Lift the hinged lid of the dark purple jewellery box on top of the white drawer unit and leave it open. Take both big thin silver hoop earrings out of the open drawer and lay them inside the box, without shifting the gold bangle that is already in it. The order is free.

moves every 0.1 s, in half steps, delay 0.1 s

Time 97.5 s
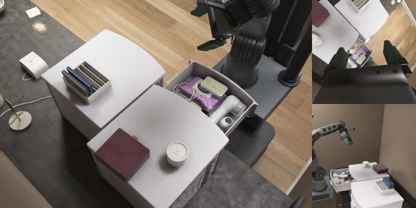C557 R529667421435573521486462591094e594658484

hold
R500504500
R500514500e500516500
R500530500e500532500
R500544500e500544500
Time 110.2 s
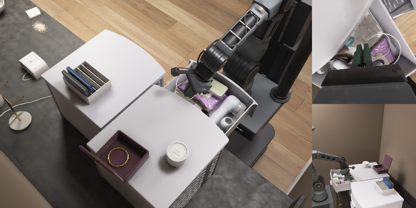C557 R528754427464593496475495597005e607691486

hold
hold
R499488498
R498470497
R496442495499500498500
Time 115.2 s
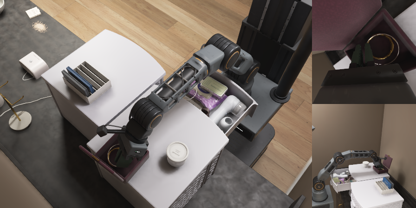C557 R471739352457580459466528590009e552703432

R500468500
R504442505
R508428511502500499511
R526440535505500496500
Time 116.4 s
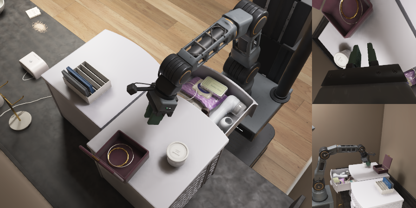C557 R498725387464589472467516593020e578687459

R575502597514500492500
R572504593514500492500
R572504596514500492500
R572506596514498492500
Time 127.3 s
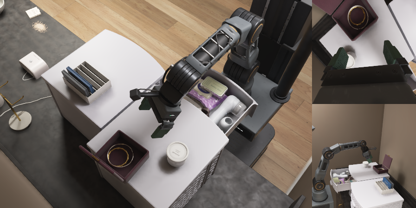C557 R494716375453587482464500593094e570690448

hold
hold
hold
hold
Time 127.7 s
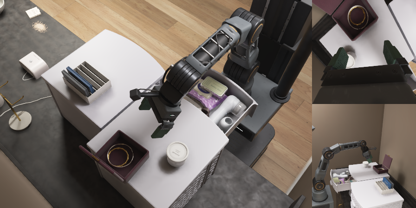C557 R494716375453587481464500593094e570690448

hold
hold
hold
hold
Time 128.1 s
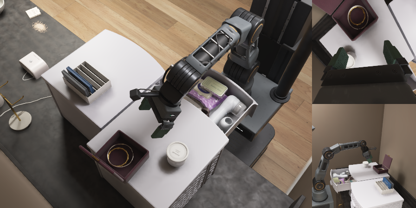C557 R494716375453587481464500593094e570690448

done
